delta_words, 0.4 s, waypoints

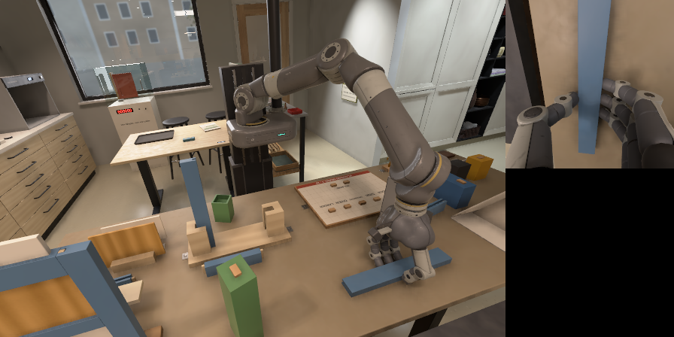R 328 529 396, 2 100 -7, -26 8 96, 35, tips 0 -31 175, 30 28 178, 0 28 178, -30 28 178. Base. Camera 554, -4 47 88, 100 9 0

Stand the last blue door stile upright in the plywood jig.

R left 1 up 19 near 1 tipnear 1 close 15t500523492i500488497m500487497r500487496
